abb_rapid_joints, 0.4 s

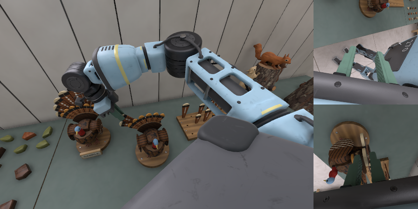R joints 123 19 -108 82 102 -102 -5, 504 -160 218, -17 -37 -91, 91 -42 0, 17. L joints 78 73 -21 123 -48 90 13, 329 257 410, 0 -70 -71, -72 -49 48, 37. Torso joints 460. Base. Head -40 42. Camera 145 -54 584, 57 -48 -66, -64 -77 0
T_ROB_R: MoveAbsJ [123.1,18.5,-108.1,82.1,102.3,-102.2,-5.4], vmax, fine, tool0;
T_ROB_R: g_MoveTo 16.7;
T_ROB_L: MoveAbsJ [78.3,73.2,-20.6,123.0,-47.6,89.9,12.6], vmax, fine, tool0;
T_ROB_L: g_MoveTo 37.5;
Set_torso [459.7];
Set_base [0.0,0.0,0.0];
Set_head [-40.0,41.5];

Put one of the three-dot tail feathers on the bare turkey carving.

T_ROB_R: MoveAbsJ [126.1,23.6,-106.6,87.0,103.5,-102.8,-5.5], vmax, fine, tool0;
T_ROB_R: g_MoveTo 19.8;
T_ROB_L: MoveAbsJ [78.7,73.0,-20.7,123.1,-47.6,90.0,12.9], vmax, fine, tool0;
Set_base [0.0,0.1,0.0];
